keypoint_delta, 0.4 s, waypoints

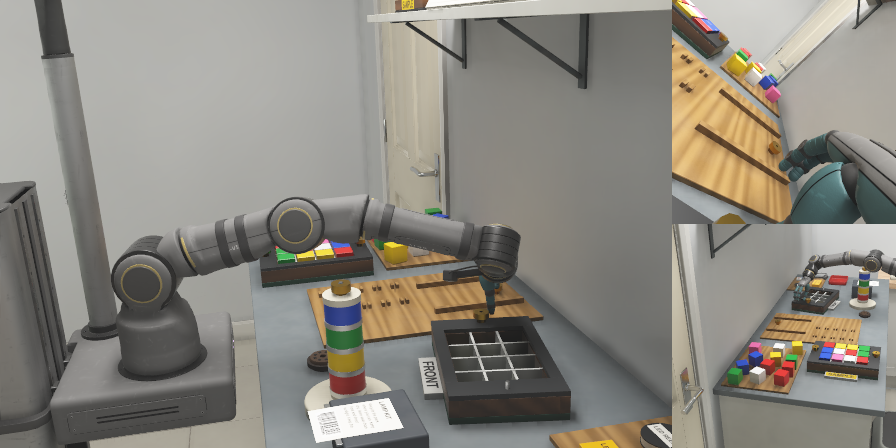R 249 502 1178, 7 95 30, 22 -30 93, 56, tips 11 8 105, 18 77 105, 3 77 105. Base. Camera 1493, -2 28 96, 100 7 0

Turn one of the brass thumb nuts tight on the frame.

R479501487498504491502498508t498491499i500500500m500500500 B500500500
